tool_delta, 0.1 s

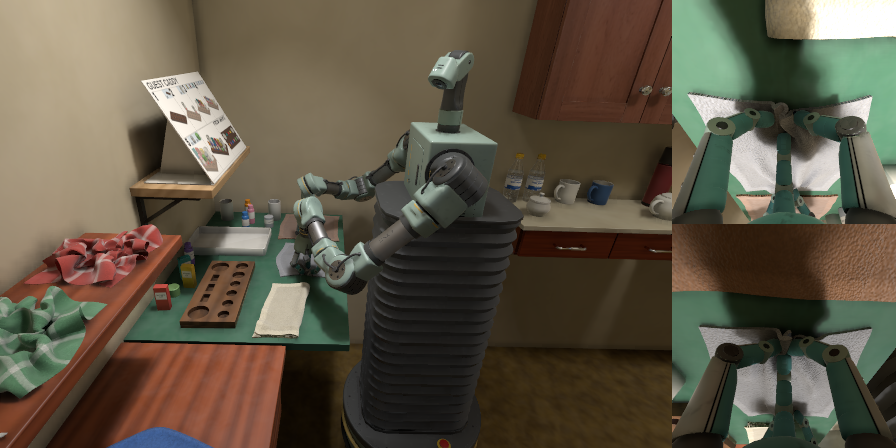R -85 697 1283, 0 99 -12, 87 -6 -48, 5, tips 0 -11 143, 8 6 143, -9 5 143. L -74 696 1101, -1 99 12, -86 5 -51, 24, tips 0 21 144, 17 -11 143, -16 -9 144. Base. Camera 1511, 2 43 90, 100 -4 0

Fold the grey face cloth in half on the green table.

R502499503500501500499t500516491i480487484m520488485 L501500504500500500507t500503502i504499502m496498502 B500500500
